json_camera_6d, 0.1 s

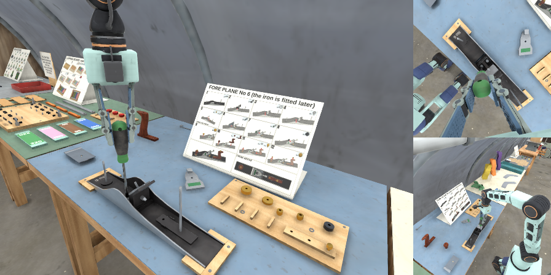R -200 -8 514, -5 91 41, 91 -13 40, 31. Base. Camera 423, 4 -91 -41
{"arm": {"position": [-0.200, -0.008, 0.514], "rotation": [-0.415, -0.394, 0.820, 0.909, -0.130, 0.397], "gripper": 0.031}, "base": [0.000, 0.000, 0.000]}

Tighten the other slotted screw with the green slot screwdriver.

{"arm": {"position": [-0.199, -0.009, 0.516], "rotation": [-0.803, -0.281, 0.525, 0.593, -0.300, 0.747], "gripper": 0.022}, "base": [0.000, 0.000, 0.000]}
